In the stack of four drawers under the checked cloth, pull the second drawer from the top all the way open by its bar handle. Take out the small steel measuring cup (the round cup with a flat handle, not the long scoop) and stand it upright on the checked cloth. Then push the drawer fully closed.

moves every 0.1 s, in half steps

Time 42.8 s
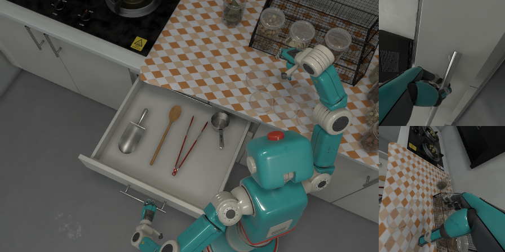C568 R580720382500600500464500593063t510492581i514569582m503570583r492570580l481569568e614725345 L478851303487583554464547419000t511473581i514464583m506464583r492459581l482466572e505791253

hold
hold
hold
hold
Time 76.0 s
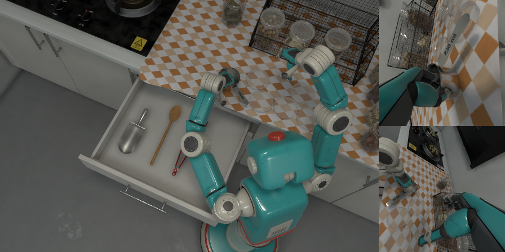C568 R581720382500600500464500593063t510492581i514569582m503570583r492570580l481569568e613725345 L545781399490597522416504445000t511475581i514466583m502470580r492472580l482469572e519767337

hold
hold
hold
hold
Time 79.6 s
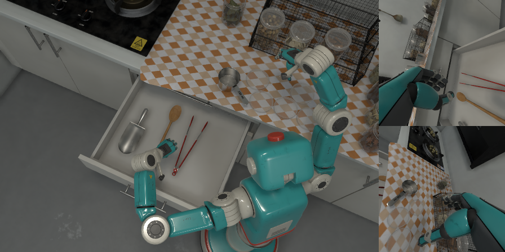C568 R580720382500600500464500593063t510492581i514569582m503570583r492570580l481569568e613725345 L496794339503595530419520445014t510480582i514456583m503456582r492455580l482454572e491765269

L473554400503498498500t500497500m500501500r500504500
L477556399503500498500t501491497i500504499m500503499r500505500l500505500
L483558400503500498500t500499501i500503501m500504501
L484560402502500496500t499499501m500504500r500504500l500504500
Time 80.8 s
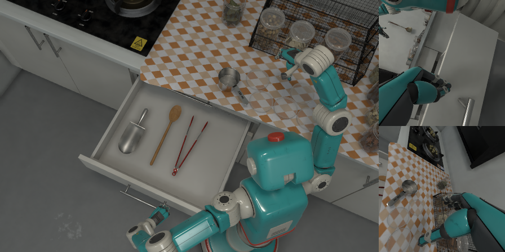C568 R580720382500600500464500593063t510492581i514569582m503570583r492570580l481569568e613725345 L494837295518588544427542446000t509468581i514467583m502467583r492468580l482466572e496769259

L509524492t502498500i499503499
L504508495t502499499i501502499
hold
hold
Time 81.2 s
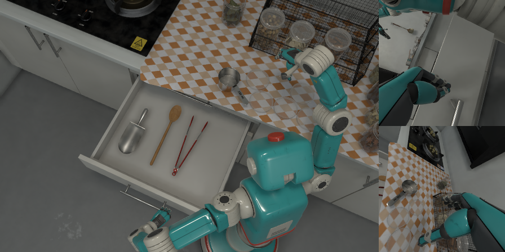C568 R580720382500600500464500593063t510492581i514569582m503570583r492570580l481569568e613725345 L495840293520587545428545447000t509470581i514467583m502466582r492468580l482466572e494772261

Li500503499
L503498501
L508498512
L513498525
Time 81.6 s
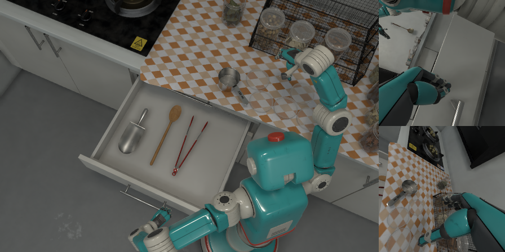C568 R580720382500600500464500593063t510492581i514569582m503570583r492570580l481569568e613725345 L496840294520587545428545447000t509470581i515467583m502467582r492468580l482466572e494772261

L517498535
L518498536
L522498543
L527498557
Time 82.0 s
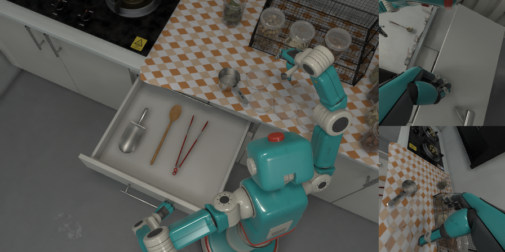C568 R580720382500600500464500593063t510492581i514569582m503570583r492570580l481569568e613725345 L499840302520587545428545447000t509470581i515467583m503468582r492470579l482466572e494772262

L537500579
L544500596
L547498604
L549498607
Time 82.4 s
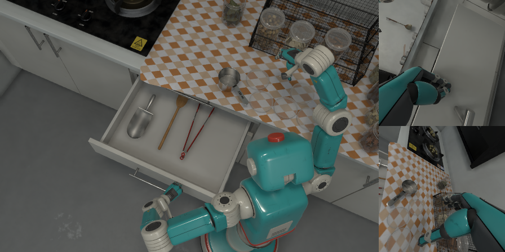C568 R580720382500600500464500593063t510492581i514569582m503570583r492570580l481569568e613725345 L507840320520587545428545447000t509470581i515467583m503468582r492469579l482466572e491775268

L550498609
L550498609
L549498607
L549498607
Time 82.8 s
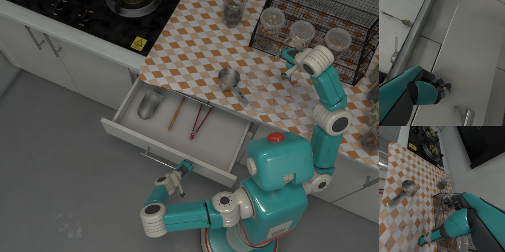C568 R580720382500600500464500593063t510492581i514569582m503570583r492570580l481569568e613725345 L517840343520587545428545447000t509470581i515467583m503468582r492469579l482466572e489781282

L549498607
L549498607
L549496607
L551496606
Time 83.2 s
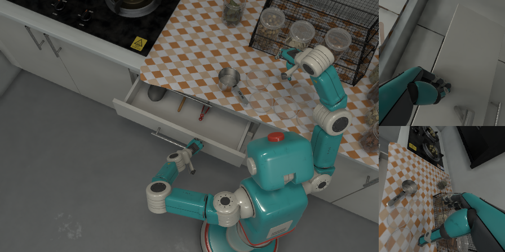C568 R580720382500600500464500593063t510492581i514569582m503570583r492570580l481569568e613725345 L527840365520587545428545447000t509470581i515467583m503468582r492470579l482466572e491787301

L547498601
L545498593
L538498580t500497499
L533498569
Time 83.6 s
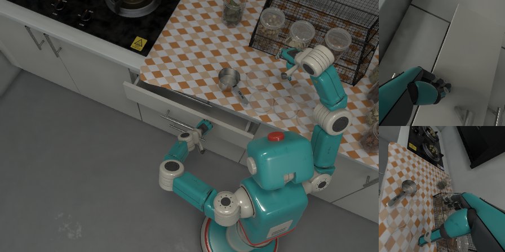C568 R580720382500600500464500593063t510492581i514569582m503570583r492570580l481569568e613725345 L536840385520587545428545447000t509470581i515467583m503468582r492469580l482466572e501789319

L527498557
L522498546
L517498532
L513498523
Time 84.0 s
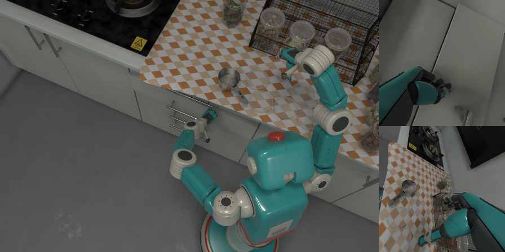C568 R580720382500600500464500593063t510492581i514569582m503570583r492570580l481569568e613725345 L540840396520587545428545447000t509470581i515467583m503468582r492469580l482466572e510789328

L510500518
L507500514
L506498508
hold
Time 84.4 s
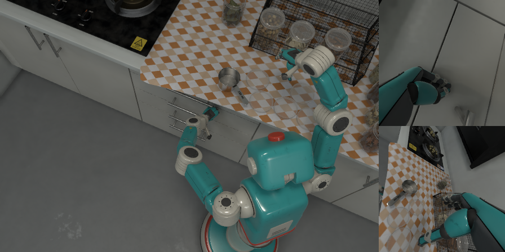C568 R580720382500600500464500593063t510492581i514569582m503570583r492570580l481569568e613725345 L541840399520587546428545447000t509470581i515467583m503469582r492470579l482466572e514790331

hold
hold
L503500501
Lt500497499
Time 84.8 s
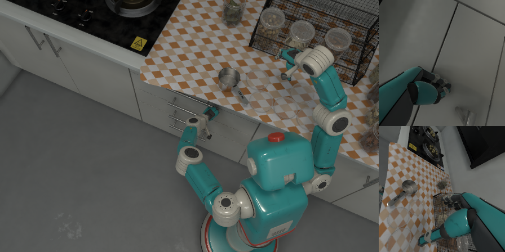C568 R580720382500600500464500593063t510492581i514569582m503570583r492570580l481569568e613725345 L542840399521586546428545447000t509470581i515467583m503469582r493471579l482466572e514790331

L498500489t500500499i500501500m499496501r499495502l499498501
L488500469t500505500i501496501m499493501r499492502l499496501
L480496443t500515501i500488501m499485502r499485501l499488501
L478486418t500524501i500477500m500478501r499478500l501485501
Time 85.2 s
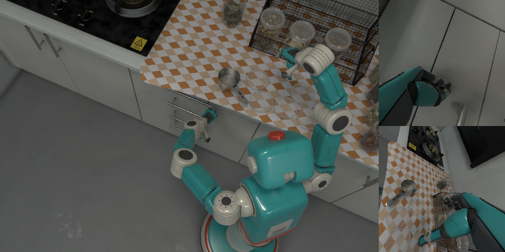C568 R581720383500600500464500593063t510492581i514569582m503570583r492570580l481569568e613725345 L539840394520587545428545447002t509475581i515464584m502462583r492463581l481462573e508789326

L482480406t500513500i500486500m501489500r500492499l500490499
L486476405t500513500i499486498m501490499r501490500l500489500
L489476413t501504500i499496498m500497499r501496500l500493499
L494478424t501511501i499490500m500489500r500488500l500488498
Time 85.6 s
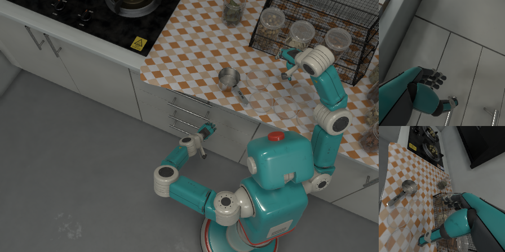C568 R580720382500600500464500593063t510492581i514569582m503570583r492570580l481569568e613725345 L536836375520587545428544446036t509493582i514446583m503447583r492448581l481447573e494786310

L496482437i499492500m500491500r500489499l501492498
L496484452t500514499i500488499m500485500r500485499l500489496
L497490468i500490499l500492497
Lt500506499r500493500l500494497
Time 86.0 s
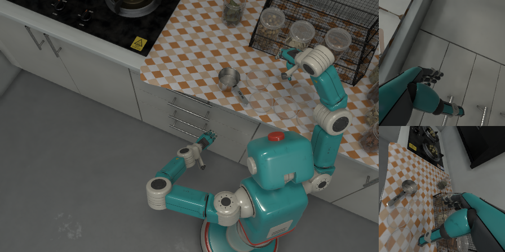C568 R580720382500600500464500593063t510492581i514569582m503570583r492570580l481569568e613725345 L534832365520587545428545447063t510506582i514433583m502432583r492433580l482436570e491784301

L502498496r500497500
hold
hold
hold
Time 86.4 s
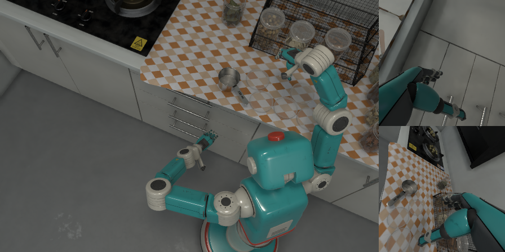C568 R580720382500600500464500593063t510492581i514569582m503570583r492570580l481569568e613725345 L534832364520587545428544447063t510508581i514432583m502430583r492430580l482432568e490784300

hold
hold
hold
hold
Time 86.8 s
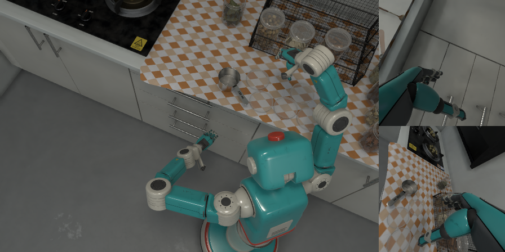C568 R580720382500600500464500593063t510492581i514569582m503570583r492570580l481569568e613725345 L534832364520587545428544447063t510508581i514432583m502430583r492430580l482432568e490784300

hold
hold
hold
hold
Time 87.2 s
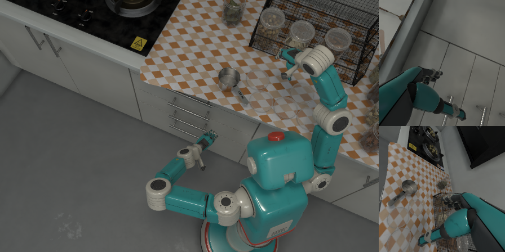C568 R580720382500600500464500593063t510492581i514569582m503570583r492570580l481569568e613725345 L534832364520587545428544447063t510508581i514432583m502430583r492430580l482432568e490784300

hold
hold
hold
hold
